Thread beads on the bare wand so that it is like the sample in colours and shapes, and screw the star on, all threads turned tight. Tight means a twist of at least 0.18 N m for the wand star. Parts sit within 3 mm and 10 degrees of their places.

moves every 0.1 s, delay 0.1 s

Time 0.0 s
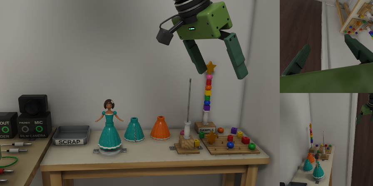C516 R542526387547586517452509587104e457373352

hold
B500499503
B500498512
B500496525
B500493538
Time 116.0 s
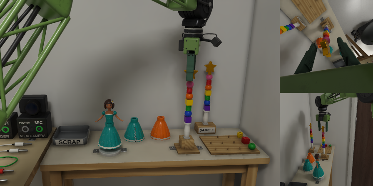C516 R543550471500600500473500404061e462470389

R499471500
R495460495503500497500
R488463488506500494500
R482468482509500491500
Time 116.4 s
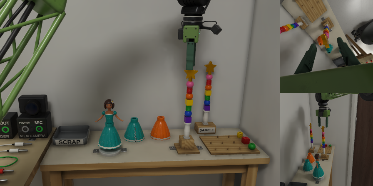C516 R540536469504600504473505404061e457464383

R479477480511500489500
R478481478511500489500
R478482478511500489500
R483487484509500491500
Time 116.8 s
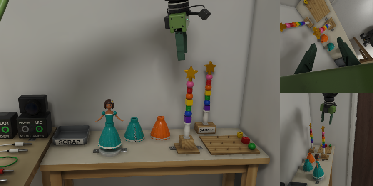C516 R532527460520596521475525406061e439450365

R491493492
R499500499
hold
hold
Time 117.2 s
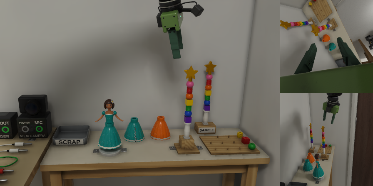C516 R529526457524594524476530408061e434447360

hold
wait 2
R501500501
hold
hold
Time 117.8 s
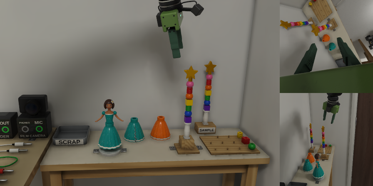C516 R529526458524594524476530408061e435447361

hold
hold
hold
hold
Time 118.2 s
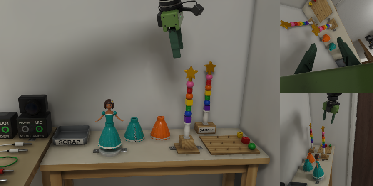C516 R529526458524594524476530408061e435447361

hold
hold
hold
hold
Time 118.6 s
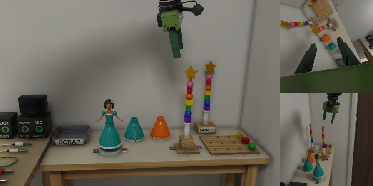C516 R529526458524594524476530408061e435447361

done
